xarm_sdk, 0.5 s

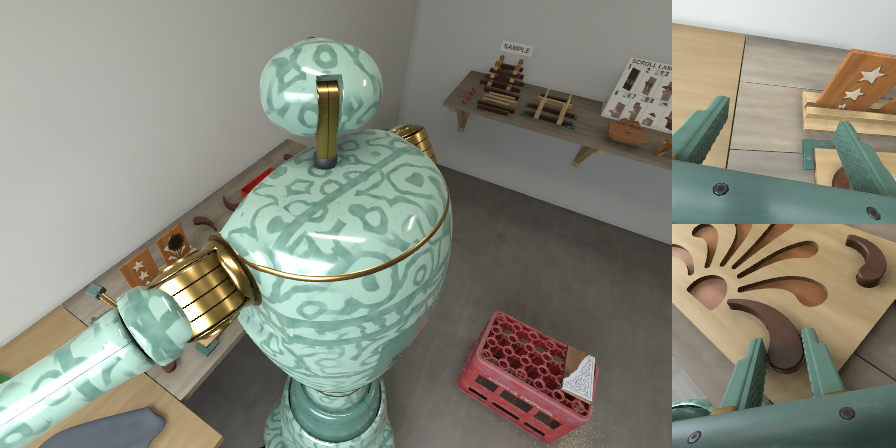R 331 -49 829, 38 70 -60, 88 -47 0, 31. L 398 331 931, 82 7 -57, 8 -100 -1, 90. Base. Camera -262 324 1667, 47 -53 -71, -73 -69 3
right.set_servo_cartesian([330.9, -49.2, 829.0, 179.5, -52.9, 62.4])
right.set_gripper_position(241)
left.set_servo_cartesian([398.2, 330.5, 930.5, -179.3, -55.1, 4.1])
left.set_gripper_position(698)
base.move(0.0, 0.0, 0.0)

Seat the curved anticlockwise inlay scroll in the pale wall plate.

right.set_servo_cartesian([331.7, -49.6, 838.5, 179.3, -52.6, 62.6])
right.set_gripper_position(297)
left.set_servo_cartesian([398.4, 330.3, 930.6, -179.3, -55.1, 4.0])
base.move(-0.1, 0.1, 0.0)
